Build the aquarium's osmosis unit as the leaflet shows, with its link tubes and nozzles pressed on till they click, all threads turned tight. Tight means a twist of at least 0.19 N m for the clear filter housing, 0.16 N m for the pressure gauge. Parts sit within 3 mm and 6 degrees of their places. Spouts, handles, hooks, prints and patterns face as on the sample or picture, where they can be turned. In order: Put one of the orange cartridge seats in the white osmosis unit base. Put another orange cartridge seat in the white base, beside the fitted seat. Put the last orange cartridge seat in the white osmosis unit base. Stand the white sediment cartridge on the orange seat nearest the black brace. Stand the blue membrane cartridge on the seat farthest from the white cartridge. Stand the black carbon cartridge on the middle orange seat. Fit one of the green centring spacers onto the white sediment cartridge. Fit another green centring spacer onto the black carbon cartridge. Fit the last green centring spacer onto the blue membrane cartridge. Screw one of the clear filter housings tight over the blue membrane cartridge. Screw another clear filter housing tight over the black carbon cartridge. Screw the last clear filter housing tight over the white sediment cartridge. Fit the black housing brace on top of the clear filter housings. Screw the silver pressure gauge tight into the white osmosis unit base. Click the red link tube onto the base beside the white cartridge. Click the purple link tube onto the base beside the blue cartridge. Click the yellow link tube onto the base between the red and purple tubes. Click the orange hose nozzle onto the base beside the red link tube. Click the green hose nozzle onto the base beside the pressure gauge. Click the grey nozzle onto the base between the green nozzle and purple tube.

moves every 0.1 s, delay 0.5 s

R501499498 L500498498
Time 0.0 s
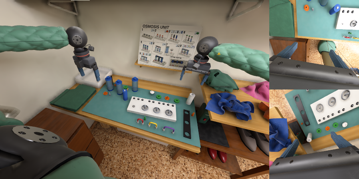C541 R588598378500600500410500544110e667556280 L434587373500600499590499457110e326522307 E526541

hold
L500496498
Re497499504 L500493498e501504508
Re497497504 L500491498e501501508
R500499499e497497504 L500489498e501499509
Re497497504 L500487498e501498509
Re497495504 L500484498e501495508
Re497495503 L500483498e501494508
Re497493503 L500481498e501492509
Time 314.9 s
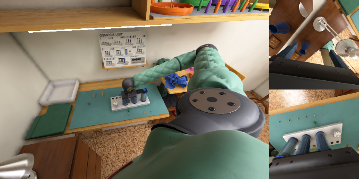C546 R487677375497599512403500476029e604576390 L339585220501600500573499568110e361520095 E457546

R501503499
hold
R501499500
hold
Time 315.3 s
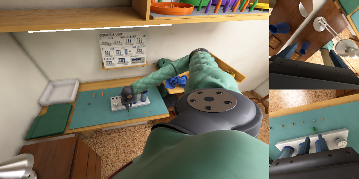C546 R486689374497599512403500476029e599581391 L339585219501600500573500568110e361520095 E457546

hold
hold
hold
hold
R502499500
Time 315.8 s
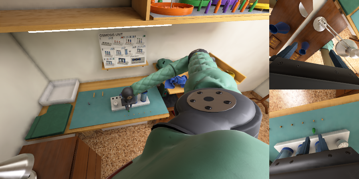C546 R486690374497599512403500476029e599582391 L339585219501600500573499568110e361520095 E457546

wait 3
R501508500
R500517501
R500522501
R501522500
R501518499
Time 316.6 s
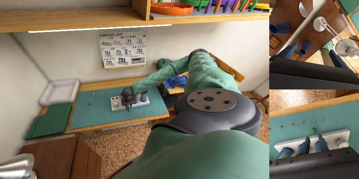C546 R486690374497599512403500476029e600582391 L339585219501600500573499568110e361520095 E457546

R501511499
R502505500
R502503500
hold
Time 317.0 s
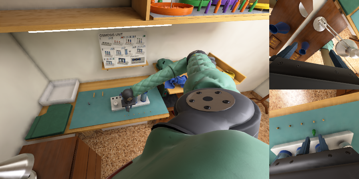C546 R486699374497599512403500476029e597586391 L339586220501600500573499568110e361520095 E457546

hold
R501499499500500500471
hold
hold
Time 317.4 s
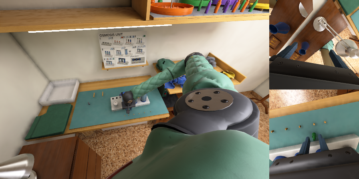C546 R486702374497599512403500476029e596587391 L339585219501600500573499568110e361520095 E457546

R501499500
hold
hold
hold
hold
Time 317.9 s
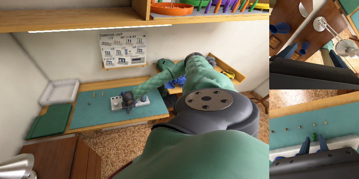C546 R486703374497599512403500476009e596588391 L339586219501600500573499568110e361520095 E457546

R501489500
R501477500
R501463500
R501452499e509479501
R501446500
R501446501
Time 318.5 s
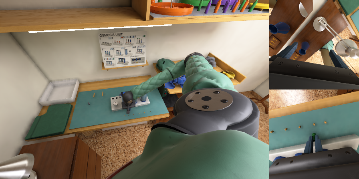C546 R486702374497599512403500476008e596587391 L339585219501600500573500568110e361520095 E457546

R499446502
R495447504
R489451509
R484458514500502500500
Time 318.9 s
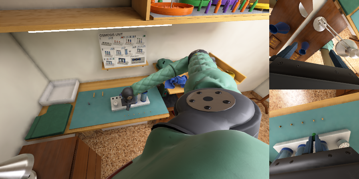C546 R486685374497599512403500476008e602578391 L339585219501600500573500568110e361520095 E457546

R479470517499514501500e481493511
R477485518498528503500
R477497519496540503500
R479504517495547503500
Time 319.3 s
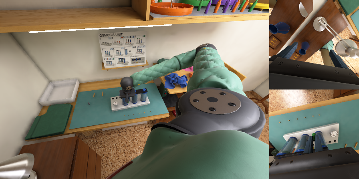C546 R484662376497599512403500476008e605571390 L339585220501600500573500568110e361520095 E457546

R482507515496549503500
R484508513497550503500
R485510511497551502500e480512506
R486511511497551501500e480510506
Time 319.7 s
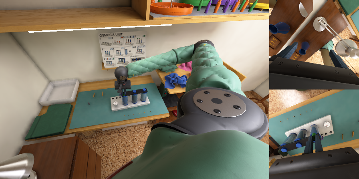C546 R475652383498599510400497505008e597571394 L338585220501600500573500568110e361520095 E457546

R486511511496551501500e481511505
R487511510496550500500
R487512510497551499500
R488512511498551498500
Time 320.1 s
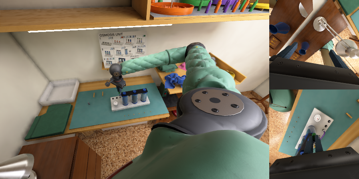C546 R467656389500600504430497571008e590576396 L339585219501600500573500568110e362520095 E457546

R487513511497552497500
R486513511497551497500e477513503
R485516511498551496500e475514503
R485518513498550495500e475516502
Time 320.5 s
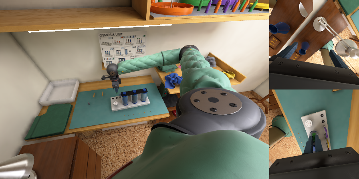C546 R460661394501600498497502600008e583580398 L339585219501600500573499568110e362520095 E457546

R485524512498543495500e475519501
R486528511499533496500
R490530508500518498500
R494529505
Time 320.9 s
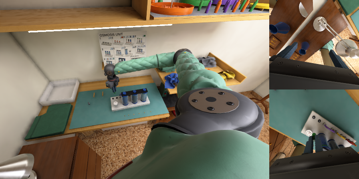C546 R453668399502600492574504567008e576587399 L339586219501600500573499568110e362520095 E457546

R499522502
R501513501
R502506500
R501503500
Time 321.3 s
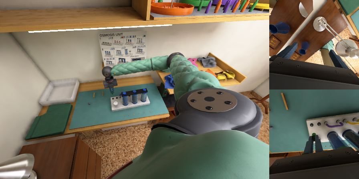C546 R447679404504599488597499526008e567594398 L339586219501600500573499568110e362520095 E457546

R501501500
hold
hold
hold
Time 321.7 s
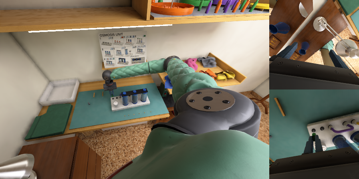C546 R446687405503599489597500524008e566597398 L339585219501600500573499568110e362519094 E457546

R502505500500500501500
R501510500
R501511499
R501508500
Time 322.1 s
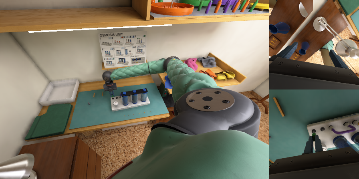C546 R446688405503599489597500524008e565597398 L339586219501600500573499568110e362520095 E457546

R501505500
R501503500
hold
hold
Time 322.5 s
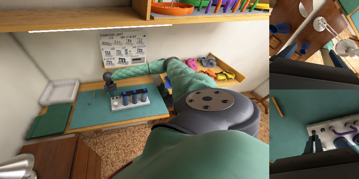C546 R446691405503599488597500524008e565599397 L339585219501600500573499568110e362520095 E457546

hold
R502506500
R502510499
R502512499
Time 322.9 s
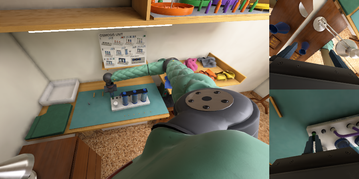C546 R446693405503599489597500524008e564599397 L339586219501600500573499568110e362520095 E457546

R502515499
R502517499
R502516499
hold
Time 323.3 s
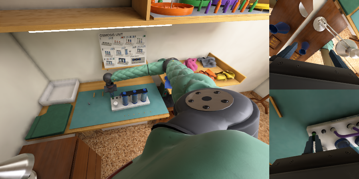C546 R446693405503599488597500524008e564600397 L339586219501600500573499568110e362520095 E457546

hold
R502510499
R501505499
R501501499
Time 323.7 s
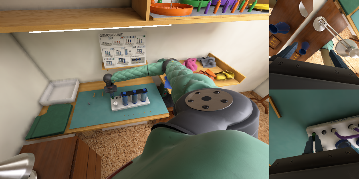C546 R445695406503599489597500524008e563601398 L339586220501600500573499568110e361521096 E457546

R501497500
R501496500
hold
hold
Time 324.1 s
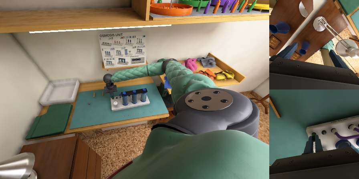C546 R445695406503599488597500524008e563601398 L338586220501600500573499568110e360522097 E457546

hold
R501496500500500501510
hold
hold
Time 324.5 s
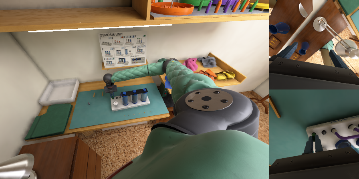C546 R446695405503599488597500524008e564600396 L339585219501600500573499568110e362520094 E457546

hold
hold
hold
hold
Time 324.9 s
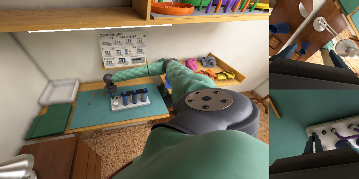C546 R446695405502599488597501524009e565600396 L339585219501600500573499568110e363519094 E457546

hold
R499491500e493496503
R495483501500500500511
R483482498501500500500
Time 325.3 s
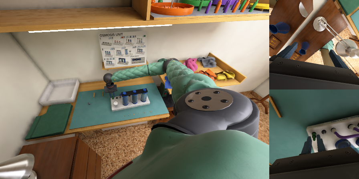C546 R446694405502599488597501524018e565600397 L339585219501600500573499568110e362520095 E457546

R469486494502500500500
R457490491502500501500
R452492490503500501500
R449492488504500501500
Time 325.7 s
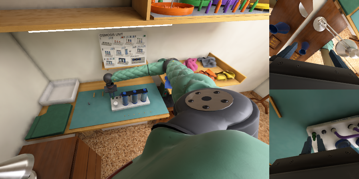C546 R445690405502599488597501524024e564598397 L339585219501600500573499568110e362520094 E457546

R450492488504500501500
R451492488504500501500
R450492488504500501500e445503495
R453494489503500501500e447502493
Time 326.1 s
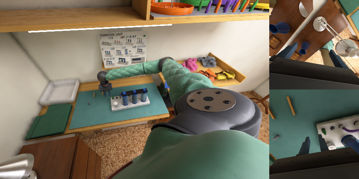C546 R427686402501600491597501524029e549600399 L339585219501600500573499568110e362520095 E457546

R454497489503500501500
R466506492
R480514495
R492515498
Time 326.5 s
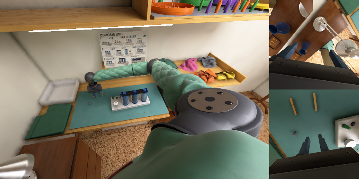C546 R409684397501600496597500524029e530602397 L339585219501600500573500568110e363519095 E457546

R499510499
R502506501
R501503500
hold
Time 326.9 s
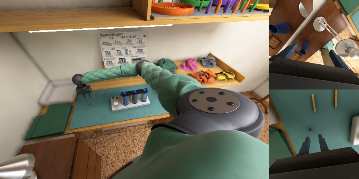C546 R391685393501600499597500524029e515604394 L340586219501600500573499568110e363520095 E457546

R501499499
hold
hold
hold
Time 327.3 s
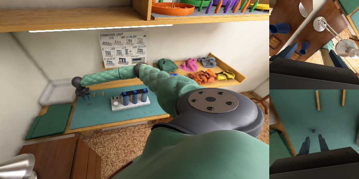C546 R390690393500600499597500524029e514606393 L340585219501600500573500568110e363519095 E457546

hold
hold
R502498500
hold
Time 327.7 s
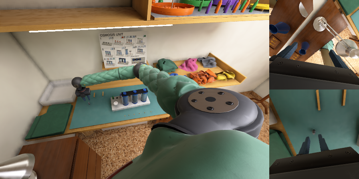C546 R390690393500600500597500524029e514606393 L340586219501600500573499568110e363520095 E457546

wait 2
R501507499501500501500
R501517498
R501523498
R501523499
R501518500
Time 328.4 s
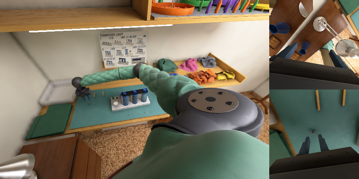C546 R390690393500600500597500524029e514606393 L340586219501600500573499568110e363519095 E457546

R502511500
R502505500
R502502500
hold
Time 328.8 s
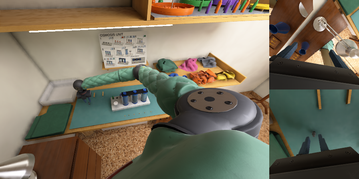C546 R389699392499600500597500524029e513610391 L340585219501600500573499568110e363520095 E457546

R502499500500500500471
hold
hold
hold
